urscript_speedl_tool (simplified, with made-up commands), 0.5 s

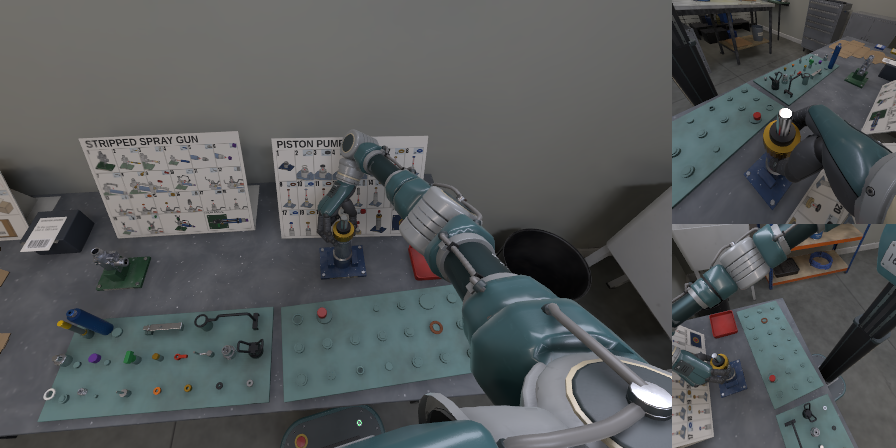R 17 641 411, 24 87 -44, -88 0 -48, 37, tips 16 21 124, 24 73 126, 5 72 124, -10 43 56, -22 42 51. Base. Head -15 55. Camera 783, 0 82 57, 100 0 0

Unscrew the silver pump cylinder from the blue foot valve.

speedl(in_tool([0.004, 0.001, -0.002, 0.52, -0.01, -0.92]), a=5)
rq_move(197)
set_thumb([-0.002, -0.003, 0.001])
set_index([0.000, 0.000, 0.000])
set_middle([0.000, 0.000, 0.000])
set_ring([0.000, 0.000, 0.000])
set_little([0.000, 0.000, 0.000])
set_base([0.000, 0.000, -0.002])
set_head([0.00, 0.00])
